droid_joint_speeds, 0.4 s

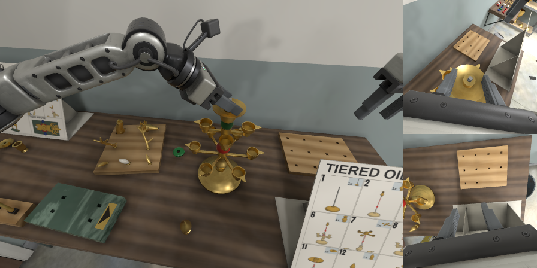R joints 120 65 -107 103 -80 89 28, 453 -319 312, 17 3 -98, 15 -99 0, 48. L joints 80 40 -71 114 -97 55 6, 450 -11 311, 29 -71 -64, -93 -38 0, 52. Torso joints 455. Base. Head 8 45. Camera 121 11 530, 70 10 -71, 14 -99 0

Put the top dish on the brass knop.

[0.00, 0.00, 0.00, 0.00, 0.00, 0.00, 0.00, 0.57, 0.09, 0.19, 0.11, 0.14, 0.22, 0.14, -0.05, 0.52, 0.000, 0.000, 0.000, 0.000, 0.00, 0.00]
